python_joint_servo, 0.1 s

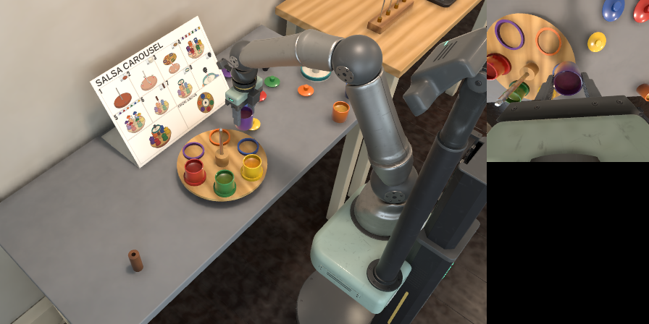R joints -33 19 -31 108 11 56 -5, 501 54 153, 0 -1 -100, 4 -100 1, 52. Torso joints 468. Base. Camera -180 816 1203, 42 -47 -78, -74 -67 0
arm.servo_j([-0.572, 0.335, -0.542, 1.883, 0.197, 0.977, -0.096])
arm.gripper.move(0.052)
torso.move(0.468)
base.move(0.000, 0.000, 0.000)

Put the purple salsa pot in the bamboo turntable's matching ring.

arm.servo_j([-0.581, 0.411, -0.481, 1.783, 0.227, 1.000, -0.125])
arm.gripper.move(0.041)
